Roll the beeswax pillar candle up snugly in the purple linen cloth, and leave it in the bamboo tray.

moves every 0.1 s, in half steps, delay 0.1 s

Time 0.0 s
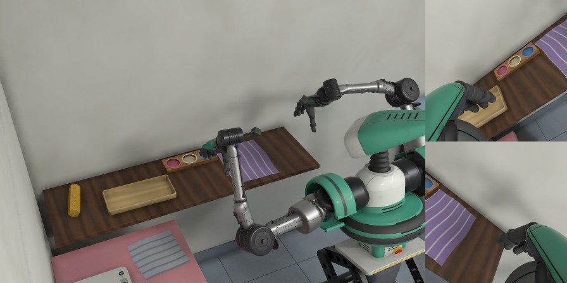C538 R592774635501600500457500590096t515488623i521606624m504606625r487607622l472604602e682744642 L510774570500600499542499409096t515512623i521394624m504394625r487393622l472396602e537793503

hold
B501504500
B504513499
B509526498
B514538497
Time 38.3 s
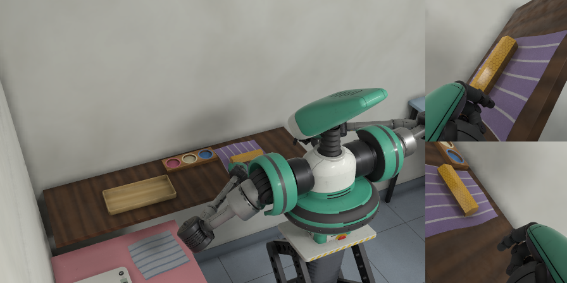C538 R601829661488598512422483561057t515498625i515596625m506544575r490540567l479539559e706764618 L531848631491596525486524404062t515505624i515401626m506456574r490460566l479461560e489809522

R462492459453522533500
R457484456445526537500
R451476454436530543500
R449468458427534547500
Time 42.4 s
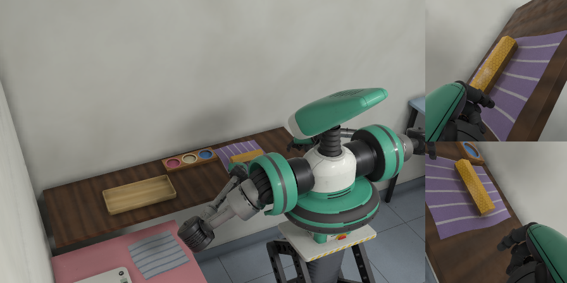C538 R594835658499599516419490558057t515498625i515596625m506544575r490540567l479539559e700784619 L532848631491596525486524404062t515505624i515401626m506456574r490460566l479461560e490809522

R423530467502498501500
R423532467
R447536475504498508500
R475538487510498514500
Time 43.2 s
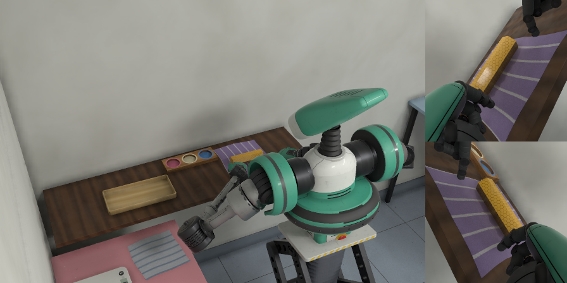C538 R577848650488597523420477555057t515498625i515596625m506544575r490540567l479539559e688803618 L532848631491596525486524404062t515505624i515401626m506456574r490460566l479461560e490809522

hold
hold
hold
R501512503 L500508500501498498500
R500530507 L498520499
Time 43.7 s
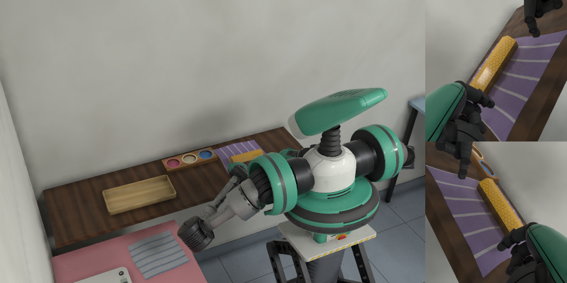C538 R577849650488596524420476554057t515498625i515596625m506544575r490540567l479539559e688803618 L531848631491596525486524404062t515505624i515401626m506456574r490460566l479461560e490809522

R498528506 L498526499
R501516503 L497524501
R502506501 L499518502
R502506501 L500510500
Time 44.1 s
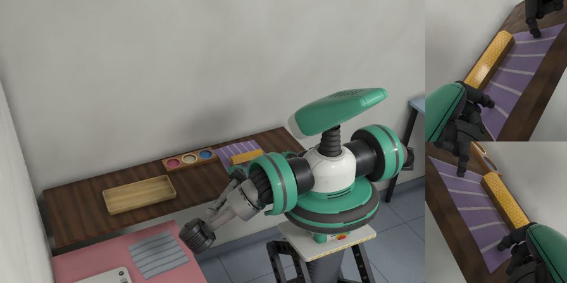C538 R577853651488596524420476554057t515498625i515596625m506544575r490540567l479539559e688805617 L531853631491596525487524404062t515505624i515401626m506456574r490460566l479461560e491810521

L501508498
hold
R502506501i500498501
Li501503501
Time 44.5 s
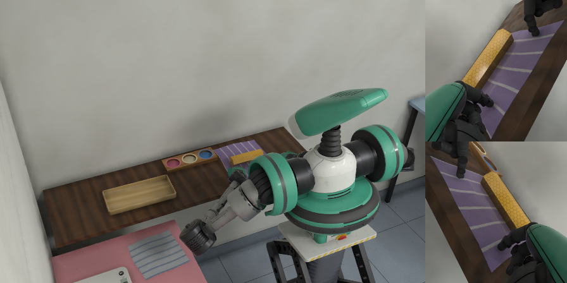C538 R577854651487596524420475554058t515498625i515597625m506544575r490540567l479539559e688805617 L531854631491596526487525404063t515505624i514399625m506456574r490460566l479461560e491810520

hold
R501504503498500499500 Li501504501
Ri501497501
Ri501497501
R502506497i501497501 L501506496i502505501
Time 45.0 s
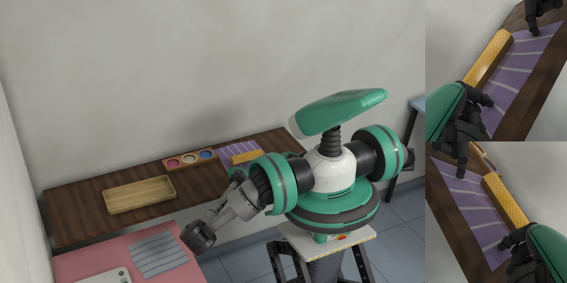C538 R577854651486596524420475554058t515498625i515597625m506544575r490540567l479539559e688805617 L531854631491596527487525404063t515505625i514399625m506456574r490460566l479461560e491810520

R504506491 L502506489
R507506486i501496500 L507506483
R508506481 L509506480i501507502
R508504478i501493501 L510504475
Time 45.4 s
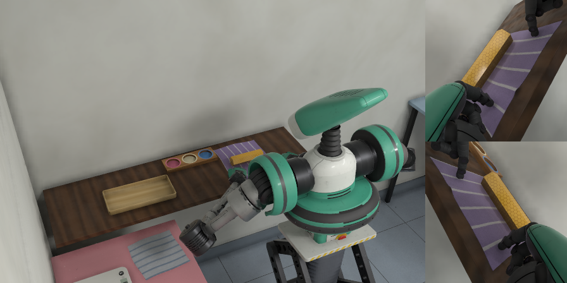C538 R577854650486596524420475554059t515498625i514599625m506544575r490540567l479539559e689805616 L532854629491596527487525404063t515505625i515398624m506456574r490460566l479461560e491810519

R510504475 L510504471i501508502
R511504476i501493502 L510504471i501509502
R511504476i501493501 L512506472
R510504478 L511506474
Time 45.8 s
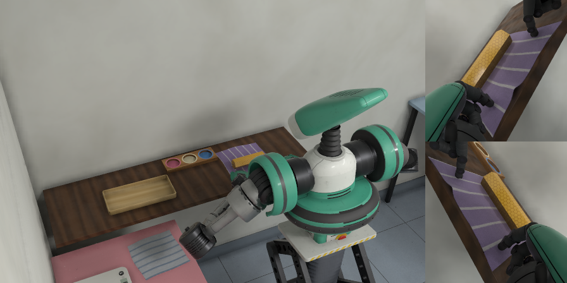C538 R579854645486596524420475554058t515498625i515598625m506544575r490540567l479539559e691804614 L534854624491596527487526404063t515505625i515399625m506456574r490460566l479461560e491809515

R509504477i502492501 L510506475
R508506481 L508506478i502508502
R507504486 L506506480
R505498489 L505500486
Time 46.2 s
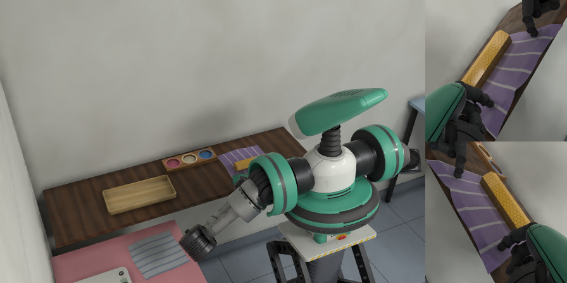C538 R581854641486596525420475554057t515498625i515596625m506544575r490540567l479539559e693804612 L536854620491596527487526404062t515505625i515400625m506456574r490460566l479461560e491808512

R503492495i501493502 L502492494i502509502
R501492498 Li501508502
Ri500497501 L500496500
Li499502501
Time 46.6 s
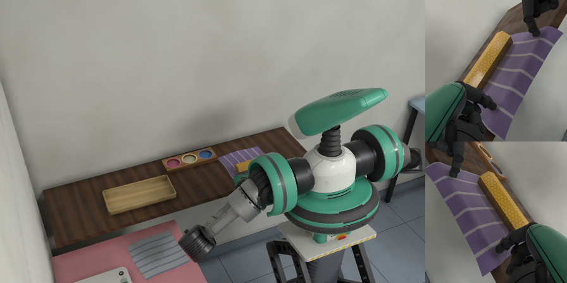C538 R582852640487596524420476554055t515498625i516591626m506544575r490540567l479539559e694803612 L537853618491596526487525404059t515505625i517406627m506456574r490460566l479461560e491807511

Ri499501500 Li499500500
Ri499502500 Li499499500
Ri499503499 Li499498499
Ri500503499 Li499496499
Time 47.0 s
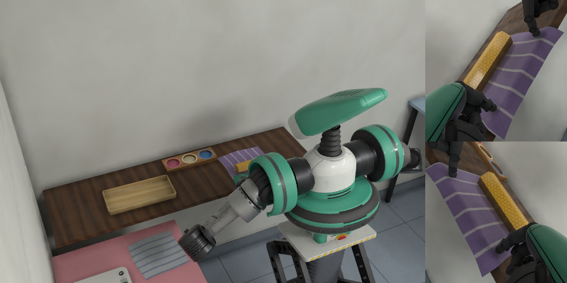C538 R582852640487596524420476554055t515498625i515592627m506544575r490540567l479539559e694803612 L537853618491596526487524404059t515506624i516407627m506456574r490460566l479461560e491807511

Ri500503499 Li500495498
Li500494498
R499500502502500504500t500503500i500497500 L500502500504500501500t500496500i500496498
R496506502510500514500t500505500i500496500 L499506502518504498500t500495500i500497499
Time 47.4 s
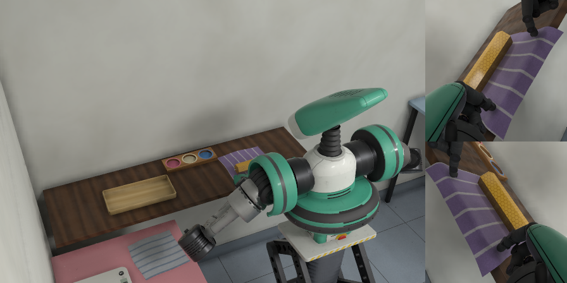C538 R582852640487596524420476554057t515498625i515595626m506544575r490540567l479539559e694803612 L537853618491596526487525404060t515505624i515405627m506456574r490460566l479461560e491807511

R496510502517498524500i500496500 L501510503528506498500
R491512506521496526500t500504500i500496500 L503512507534506497500t500496500
R488512511521496526500t500504500i500496500 L504512512535504495500t500496500
R483512515521496529500t500504500i500496500e500528461 L501512516535504495500t500496500
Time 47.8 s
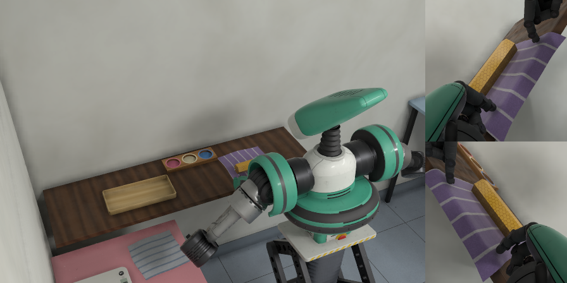C538 R580854641474591533424459550049t516503625i515591626m506544575r490540567l479539559e696805607 L537854620494590542485541410054t515500625i515407627m506456574r490460566l479461560e494807505

R483510517519496525500t500504500i500496500e494530462 L499510519529504496500t500496500i500492498
R484504520t500504500i500496500 L499506523516502499500t500496500
R484498520t500504500i500496500 L496500527t500496500
R485496519i500496500 L495496528t500496500i500496499
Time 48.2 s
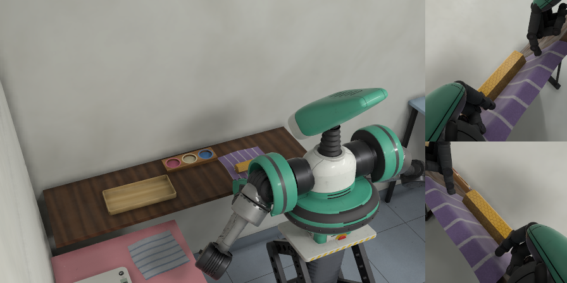C538 R576855645459581542431442543042t516507625i515585626m506544575r490540567l479539559e695810601 L537856624497581559484558420051t515495625i515402626m506456574r490460566l479461560e505814499

R491496513t500503500i500496500 L496496524t500496500e483502527
R497494505t500503500i500495500 L498494518t500496500
R499494497t500504500i500495500 L499494512
R502494494i500495500 L501494503t500497500
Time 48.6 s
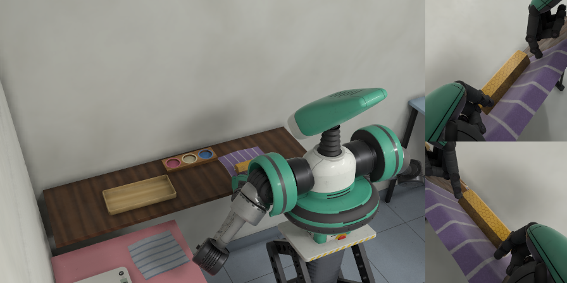C538 R574854648459581542431442543036t515511625i515580626m506544575r490540567l479539559e693811603 L536855629497580559484558420049t516491625i515398625m506456574r490460566l479461560e502815504

R502496494t500504500i500495500 L501496498t500497500
R502496497t500504500i500495500 L502496497
R502496497t499504500i499494500 L503494495t500497500
R501494496t499499500i499494500 L502494494499500502500
